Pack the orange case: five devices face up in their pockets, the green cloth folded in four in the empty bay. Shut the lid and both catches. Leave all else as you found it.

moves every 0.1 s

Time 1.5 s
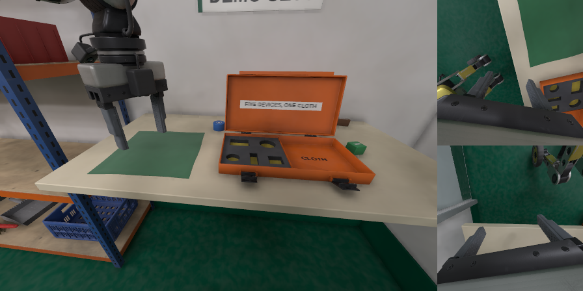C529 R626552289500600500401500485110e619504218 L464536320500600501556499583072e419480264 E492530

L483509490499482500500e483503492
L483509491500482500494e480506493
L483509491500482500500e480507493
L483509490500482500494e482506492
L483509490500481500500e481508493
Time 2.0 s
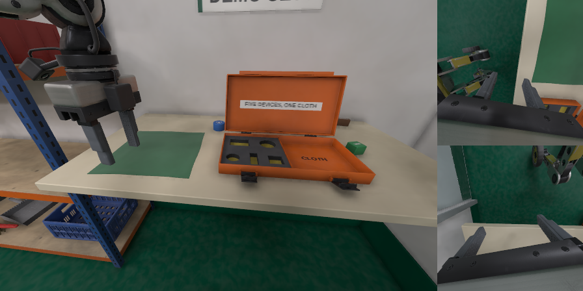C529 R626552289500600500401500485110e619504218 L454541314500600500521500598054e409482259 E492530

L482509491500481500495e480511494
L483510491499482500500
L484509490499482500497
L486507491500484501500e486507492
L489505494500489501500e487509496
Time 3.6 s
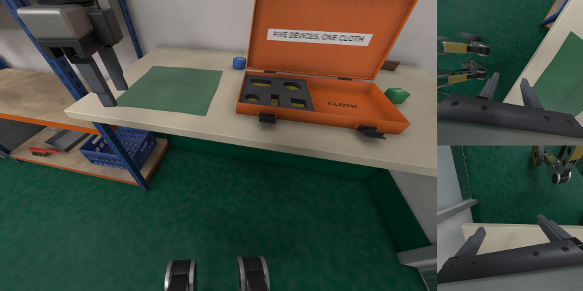C549 R633544277500600500400500497110e617497207 L455539319500600500497500600046e402481270 E499550

hold
hold
hold
hold
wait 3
R500498500 L500498500
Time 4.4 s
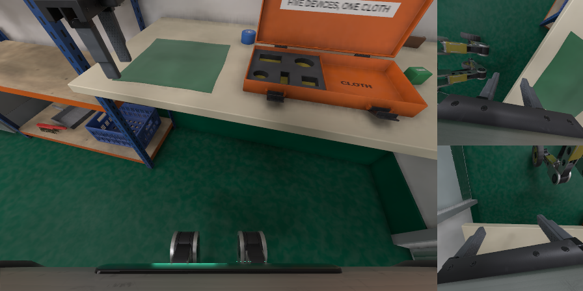C553 R634543274500600500400500500110e616496205 L457538321500600500500500600046e403480274 E500554

R500493500e500493500 L500493500e499494500
R500487500e500486500 L500487500e499487500
R500482500e500481500 L500482500e499482500
R500479500e500480500 L500479500e500480500
R500474500e500479500 L500474500e500478499
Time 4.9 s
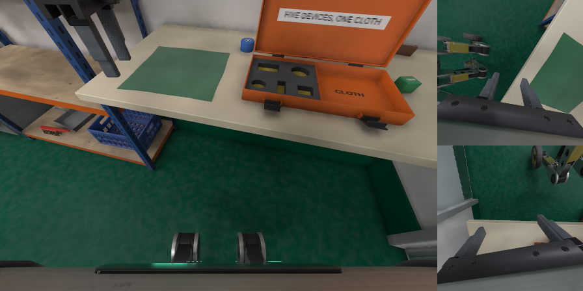C553 R634542274500600500400500500110e616497205 L457537321500600500500500600046e403481274 E500554

R500476500e500479500 L500476500e500478499
R500479500e500479500 L500479500e500479500
R500481500e500479500 L500480500e500480500
R500480500e500479500 L500479500e500480500
R500479500e500479500 L500479500e500480500
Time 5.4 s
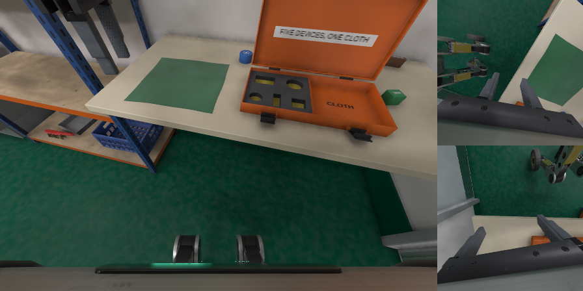C553 R634541274500600500400500500110e616496205 L457536321500600500500500600046e403481273 E500554

R500480500e500480500 L500481500e500480500
R500480500e500480500 L500480500e500480500
R500481500e500480500 L500481500e500480500
R500480500e500480500 L500480500e500480500
R500480500e500480500 L500480500e500480500
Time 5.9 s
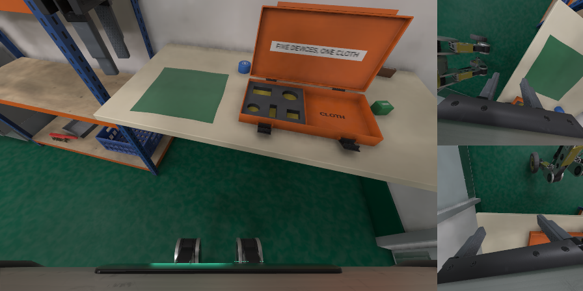C553 R634541274500600500400500500110e616496205 L457536321500600500500500600046e403481273 E500554

R500480500e500480500 L500480500e500480500
R500481500e500481500 L500481500e499480500
R500480500e500480500 L500480500e500480500
R500480500e500480500 L500480500e500480500
R500480500e500480500 L500480500e500480500
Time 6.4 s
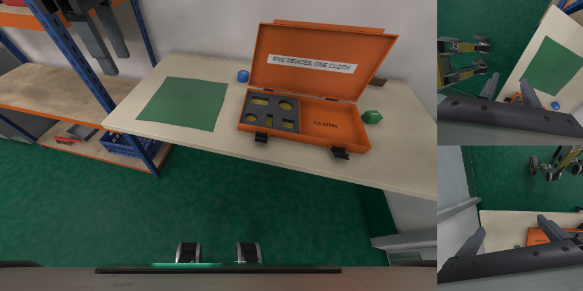C553 R634541274500600500400500500110e616496205 L457536321500600500500500600046e403481274 E500554

R500482500e500481500 L500482500e499480500
R500486500e500481499 L500486500e499481501
R500491500e500486499 L500491500e499486501
R500496500 L500496500
hold
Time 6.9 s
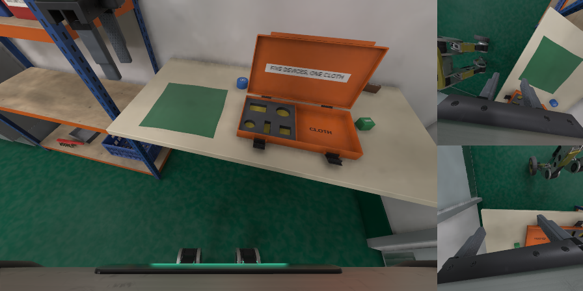C553 R634544274500600500400500500110e616496205 L457538321500600500500500600046e402480274 E500554

R500499500
hold
hold
B500500501
B501500507
B502500519
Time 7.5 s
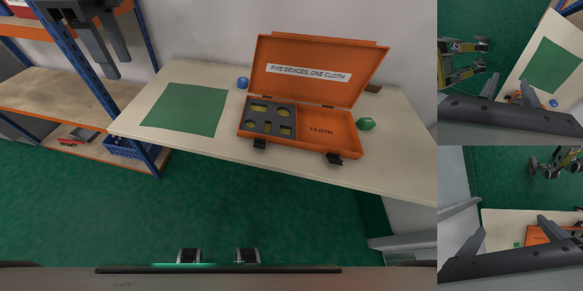C553 R634543274500600500400500500110e616496206 L457538321500600500500500600046e402480273 E500554

B503500533
R499500501 L499500500 B504500546
B506500556
R500500501 L499500500 B507501565
R500500502 B507501571
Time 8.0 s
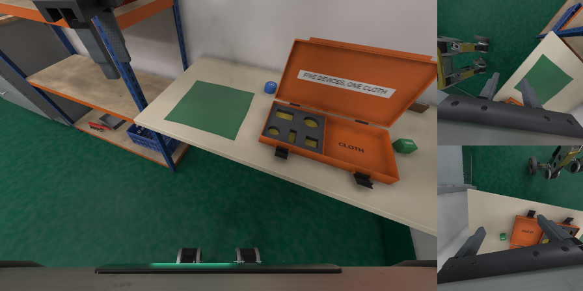C553 R634543274500600500400500500110e616496209 L457538321500600500500500600046e401480271 E500554

L499500500 B507500574
B507500574
B507501571
B507501566
B506500559
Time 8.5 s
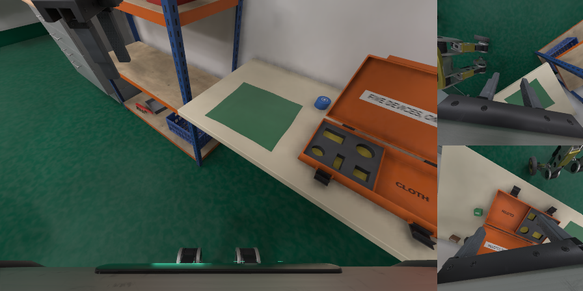C553 R634543275500600500400500500110e617496209 L457538321500600500500500600046e401480271 E500554

B504500549
R501500499 B503500537
B502500524
R500500499 L501500500
R501500498 B505500496
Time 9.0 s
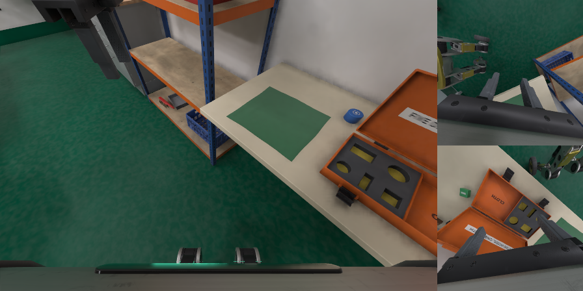C553 R634543274500600500400500500110e616496205 L457538321500600500500500600046e402480273 E500554

B513500481
B523499467
L501501503 B531499455
R501501500 B538498444
L501500501 B544498436
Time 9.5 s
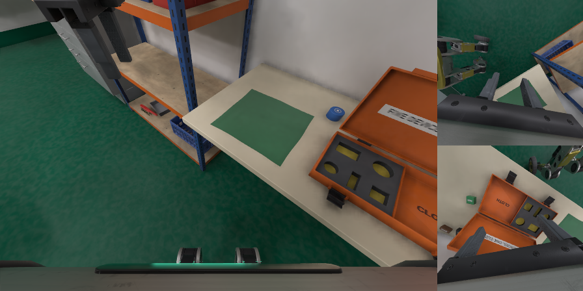C553 R634543274500600500400500500110e616496205 L457538321500600500500500600046e403480274 E500554

L501500501 B548497430
B550497427
B550496427
B547497430
B543497436
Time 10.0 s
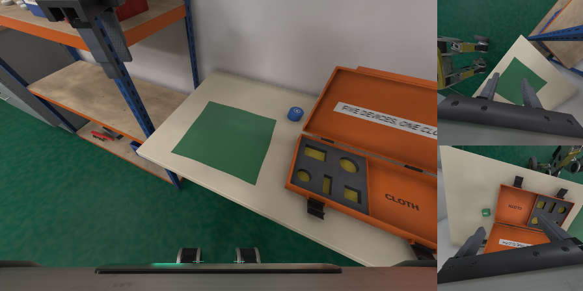C554 R634543274500600500400500500110e616496204 L457538321500600500500500600046e403480274 E500554

B537498444
B530498454
B522499467
B513500481
R499499500 L499499498
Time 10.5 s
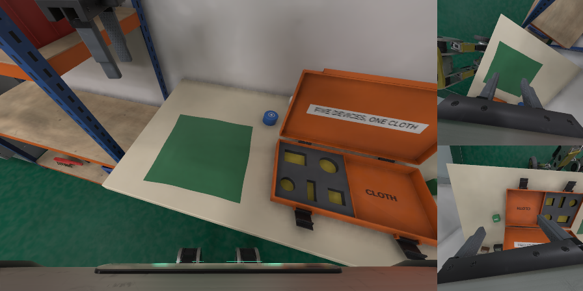C554 R634543274500600500400500500110e616496204 L457538321500600500500500600046e403480274 E500554

L498499498
hold
hold
hold
R486508506500495500496 L498514504500501500500
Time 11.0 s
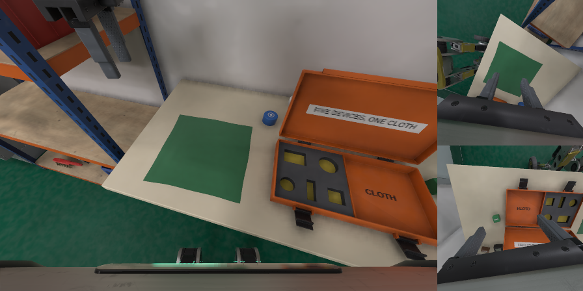C553 R634543274500600500400500500110e616496205 L457538321500600500500500600046e402480274 E500554

R470516512500490500491 L496530507500503500500
R460521517500487500500 L494542511500504500500
R455523518500486500494 L494547512500505500500e493524517
R454525518500486500500 L494549512500505500500
R453525519500485501494 L494549512500505500500
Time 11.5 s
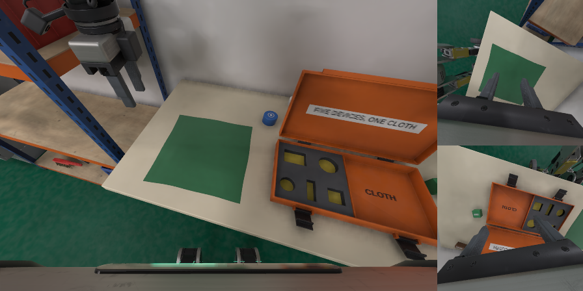C553 R613554283501600500403501477095e620499211 L454560326500600500507500600046e400490282 E500554

R453525519500485501500 L494548513500505500500e495530516
R454525519500485501495 L494548513500505500500
R455524519500485501500 L493547512501505500500
R457523517500486500494 L495545511501505500500e499528512
R463520514501488500500 L496539509500504499500e498528510
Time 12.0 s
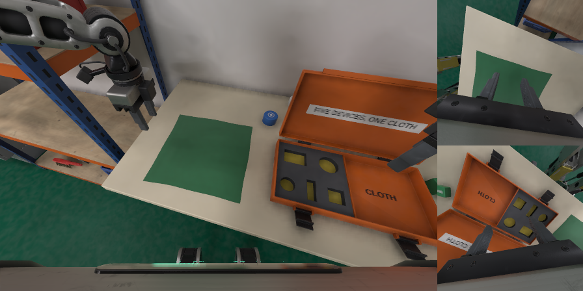C553 R588567292501600499413500450078e630517234 L451585333499600500517500599046e399505290 E500554

R469516513501491501500 L496532508500503499500
R472514511500492501500e491558541 L496527507501503500500
R470516512500490500495e486541540 L496530507501503500500
R462520516500487500500e482531544 L496537508500503500500
R455524518500486500494e478524547 L496538508500502500500
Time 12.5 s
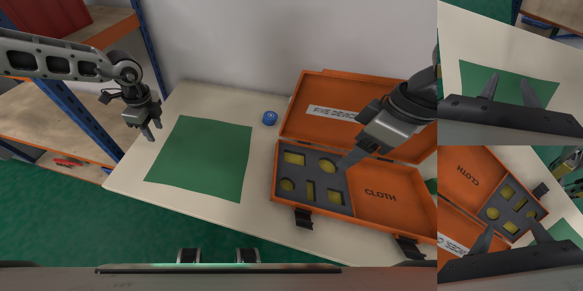C553 R571577300500600500424500435073e624546258 L449603337500600500523500597046e401516294 E500554

R453525519500485500500e476515546 L498530504500501500500e502522506
R453524518500485500495e474508543 L499519501e499519501
R453524518500485501500e473503540 L500509500
R453525519500485501494e472503537
R454526519501485501500e466509534
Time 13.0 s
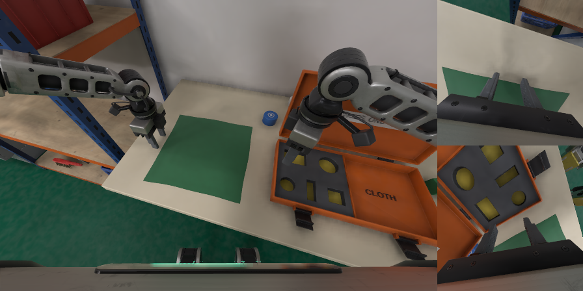C553 R548589309501600499443500418056e609551282 L448613338500600500523500597046e402523296 E500554

R454525519501485501495e461514530
R453525519500485501500e460515526
R454526518500485501495
R457527517500486501500
R466527514500489501500
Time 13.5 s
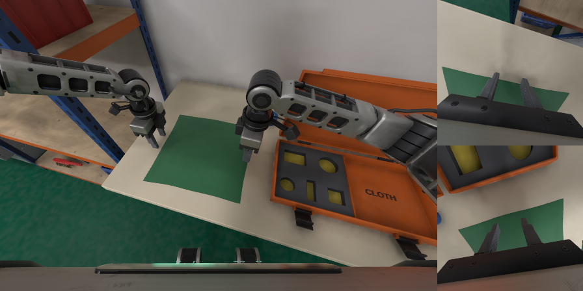C553 R521604320501600500471500404046e588558296 L448613338500600500523500597046e402523296 E500554

R481526508500494501500
R494521503
R500511500
hold
R500500500501500500500
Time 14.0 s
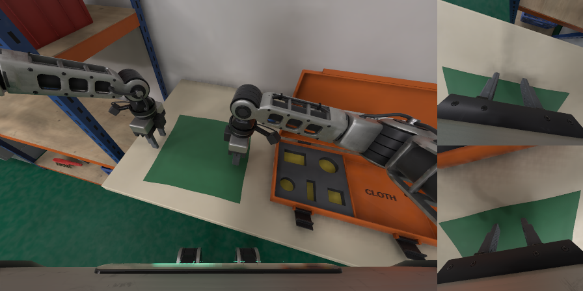C553 R516613322500600500476500403046e583561296 L448613338500600500523500597046e402523296 E500554

hold
hold
R500503501 L500503500
R500507501 L500506501
R500508501 L500508501
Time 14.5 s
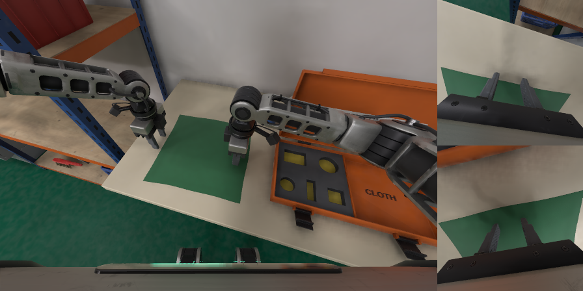C553 R516614322500600500476500403046e583562296 L448614338500600500523500597046e402524296 E500554

R500507501 L500507501
R500504501 L500505500
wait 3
R500502500 L500501500
R500503500 L500502500
hold
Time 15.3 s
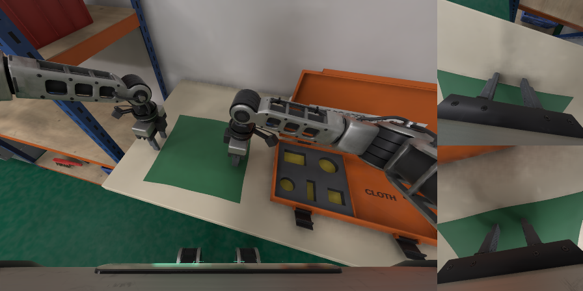C553 R516616323500600500476500403046e582563296 L448616339500600500523500597046e402525297 E500554

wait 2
R499503501
L499502500
R498503500 L498502500
R498503500500500500490 L498502501500500500489
L497502501
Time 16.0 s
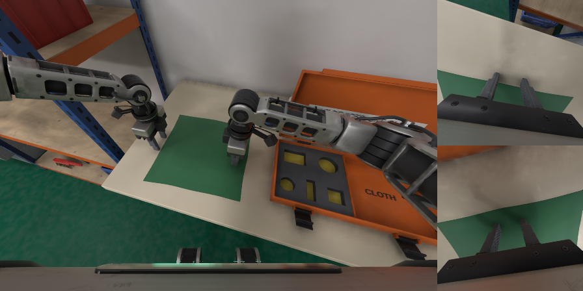C553 R515616323500600500476500403042e582563296 L448616339500600500523500597046e402525297 E500554

R499503501500500500490 L496502501500500500481
R498503501500500500490
R498503501500500500490 L498502501500500500489
R498503500500500500490 L497502501
R498503500500500500492 L497502501500500500488
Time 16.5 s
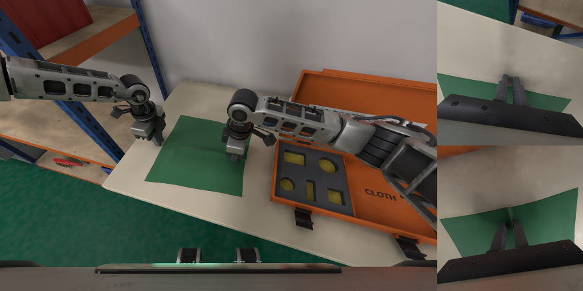C553 R514616323500600500476500403017e581563296 L447616339500600500524500597012e402525296 E500554

R497503500500500500492 L496502501
hold
R498503501499500500495 L496502501500500501500
R498503501 L495502501
R498503501
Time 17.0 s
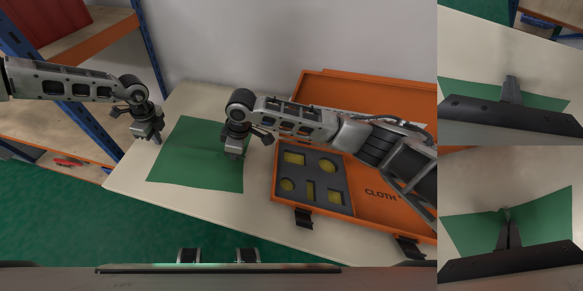C553 R513616324500600500476500403002e580563297 L446616339500600500524500597000e401525296 E500554

R498502500 L497501501
R499494500 L498493501
R499485500 L498483501
R500478500 L501476500
R500478500 L501477499
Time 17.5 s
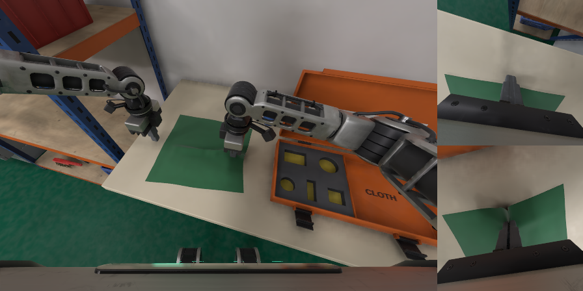C553 R513612323500600500476500403002e580561298 L445612339500600500523500597000e400522294 E500554

R500486500 L500487500
L500496500
hold
hold
R503510499 L504511500
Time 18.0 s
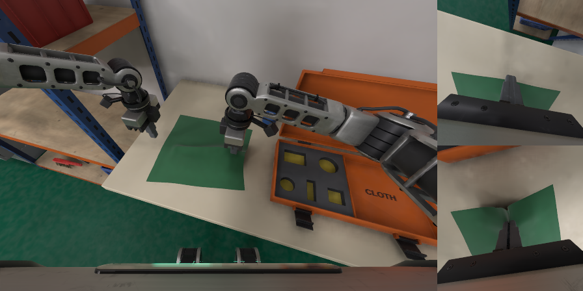C553 R513607323500600500476500403002e580559298 L446607339500600500524500597000e399521294 E500554

R506520499 L507521499
R508522499 L507522498
R506517498500500500540 L505516499500500500540
R503509499501500500540 L502509499500500500540
R501503500500500500536 L501503499500500500534
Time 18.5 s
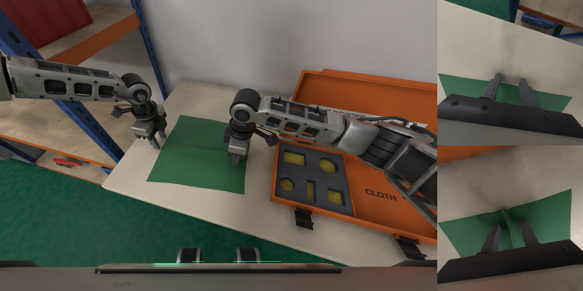C553 R516616323500600500476500403042e582563295 L448616338500600500523500597046e402525296 E500554

R500500500
R500499500 L500499500
R500496500 L500496501
R500494500 L500494501
R500495500 L500495500
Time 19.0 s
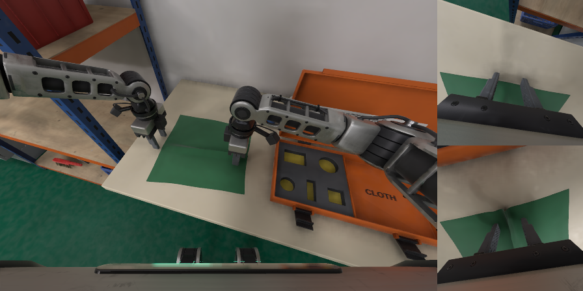C553 R516614323500600500476500403047e582562296 L448614339500600500524500597047e402524296 E500554

hold
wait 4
L499501499
hold
hold
hold
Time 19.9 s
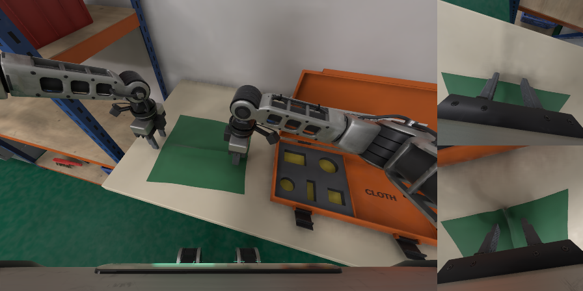C553 R516614323500600500476500403047e582562296 L448614338500600500524500597047e401524296 E500554

R508501503 L506502498500501500500
R515503505500502500500 L512504497500502500500
R512507504 L510506498
R505509502 L503508499e503501502
R501507500 L499506500e503500502
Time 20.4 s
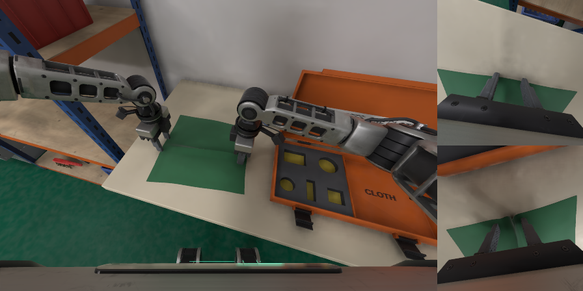C553 R520616325500600500474500403047e585563295 L452616338500600500525500597046e404525298 E500554

hold
hold
hold
R500504500500500500490 L498504500500500500490
R499503500500500500490 L498504500500500500490
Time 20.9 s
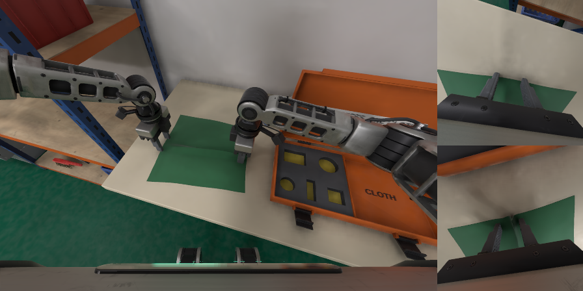C553 R520616325500600500474500403037e585562295 L451616338500600500525500597046e404525298 E500554

R498503500500500500490 L497504500500500500490
R498503501500500500490
R498503501500500500490 L496504500
R498503501500500500490 L496504500500500501490
R498503500500500500490 L496504501500500501490
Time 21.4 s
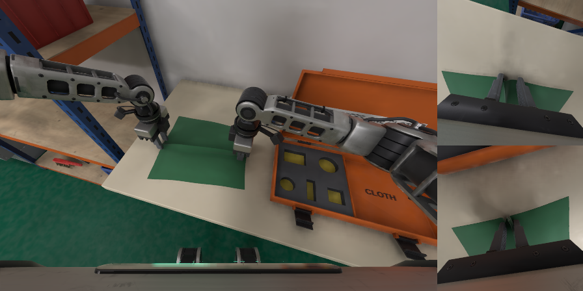C553 R519616325500600500474500403017e585562295 L451616338500600500525500597029e403525297 E500554

R498503500500500500491 L497503501500500500490
R498503500500500500494 L497504500500500500490
R498503501 L497504500500500501490
R498503501 L496504500499500501492
R498502501 L496502500499500501495
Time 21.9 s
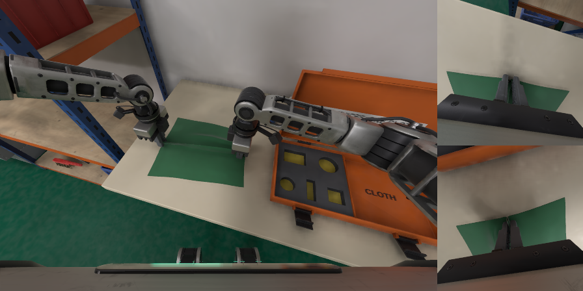C553 R518616325500600500474500403004e584563295 L450616338500600500526500597009e403525297 E500554

R499494500 L497494500500500500495
R499485500 L498485500
R500478500500500500500e501488506 L500478501
R500478500 L500477500
R500486500 L500486500
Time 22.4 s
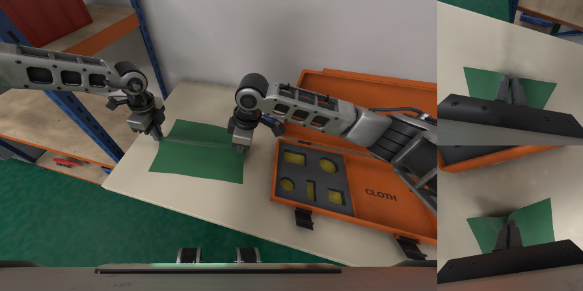C553 R518607325500600500474500403004e584559297 L449607338500600500525499597008e401521295 E500554

R500495500
L500500500
hold
hold
R498489490 L498490490
R496478480 L496479480
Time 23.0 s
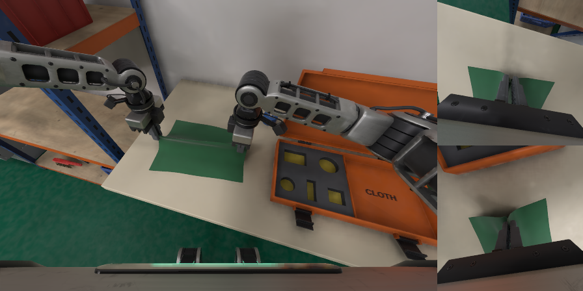C553 R518606324500600500474500403004e585558297 L449606337500600500526500597008e399519294 E500554

R495472474e502489504 L495471474
R495471472e502480507 L495470472
R495469472e502471510 L495470472
R495469471e500466511 L495470471
R495470471e499465510 L495469471
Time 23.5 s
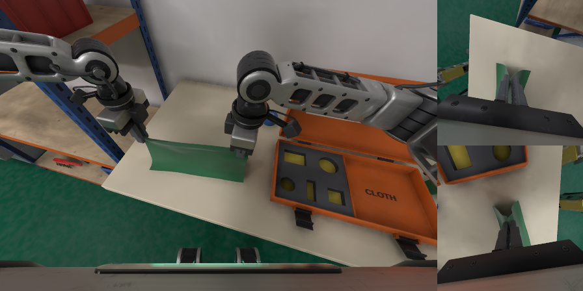C553 R515589308500600501474501403004e586546301 L446589321500600501526499597008e389512282 E500554

R496471473e497466508 L495471474
R498480486e499478504 L498481486
R501493501e500490501 L502493501
R506510521e506503497 L507509521
R510522535499500500500 L509522534
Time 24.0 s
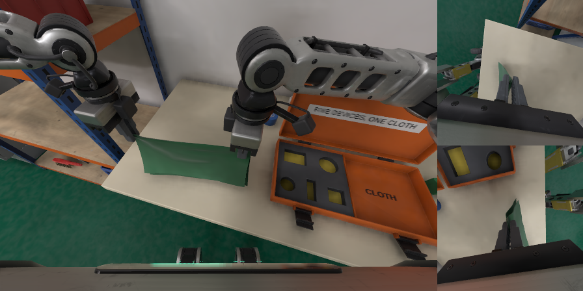C553 R514581303500600501475501403004e586537303 L446581316500600500526499597008e388509280 E500554

R511528540 L510528539
R510530538 L510530539e526510529
R510530537 L510531538
R510531536 L510531536
R509532535 L509532535
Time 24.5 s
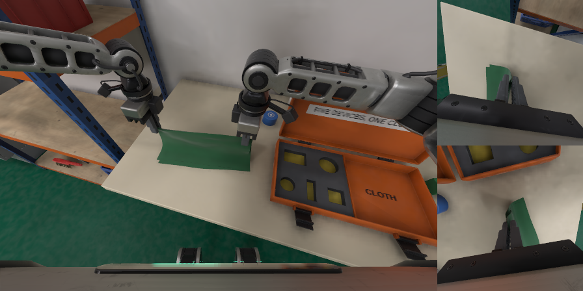C553 R521598325500600499474499403004e588543301 L452598338500600499525501597008e401516295 E500554

R509532535 L509532535
R509532535 L509531535
R508529533 L509529534
R507521527 L507522528
R505512521501500500510 L505513521501500500506
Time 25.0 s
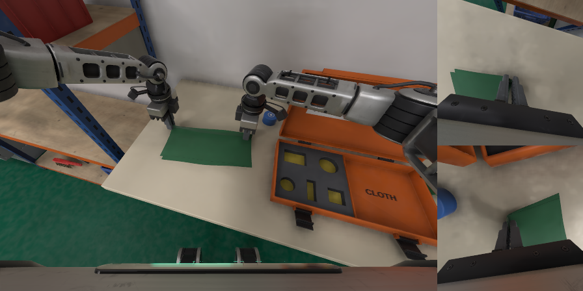C553 R525613343500600499474499403004e583549301 L456613356500600499526501597008e416528304 E500554

R504504515 L504504515
R502500511501500500519 L503500512501500500517
R502498510 L503498510
R502495510 L502496509500500500500
R502488508 L502488507
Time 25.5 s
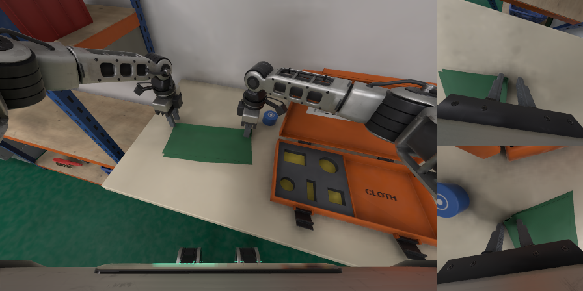C553 R527613350500600500474500403028e581549302 L458613362500600500525500597028e422531306 E500554

R501482504 L501482505
R500487501 L500487503
R500496500500500500503 L500496500500500500503
hold
R500500500
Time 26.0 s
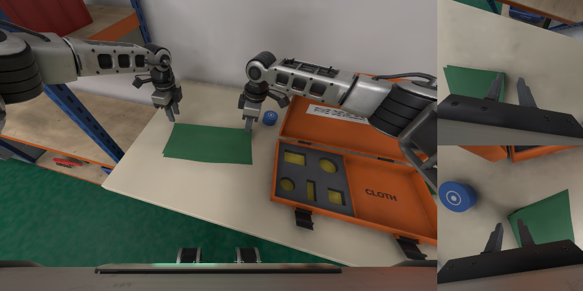C553 R527608351500600500474500403031e581546303 L458608364500600500526500597031e422529306 E500554

hold
hold
R496499501500494500500 L503499496500505500500
R492497501500488500505 L507497491500510500505
R489495501500484500500 L510495487500513500500
R488495502500482500504 L511495486500515500504
